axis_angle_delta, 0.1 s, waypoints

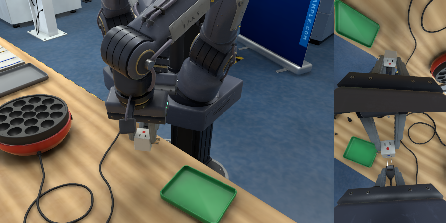R 380 233 104, 44 25 -86, 49 -87 0, 22. L 440 267 127, -23 -13 -96, 50 -87 -1, 34. Camera 813 628 552, -64 -51 -58, -63 78 1

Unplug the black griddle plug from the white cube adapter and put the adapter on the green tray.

right position: -0.9 -0.6 0.0; rotation: -0.48 0.87 -0.04 0.8; gripper: 0.0
left position: 0.0 0.0 0.1; rotation: 0.21 -0.21 -0.95 0.6; gripper: 2.5
